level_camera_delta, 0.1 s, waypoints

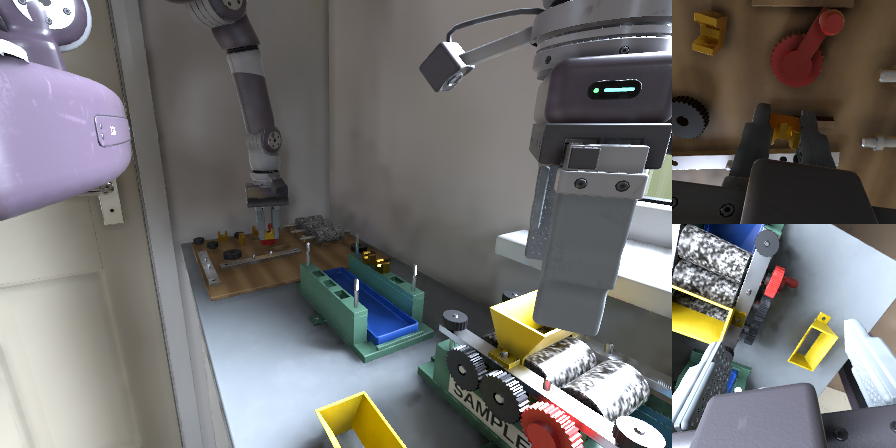R 146 92 204, 0 100 0, -44 0 -90, 94. L -165 256 782, -1 100 0, 95 1 31, 23. Base. Camera 304, 0 28 96, 100 0 0

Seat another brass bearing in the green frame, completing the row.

R500500499500499500500 L502500500500501500477 B500500500
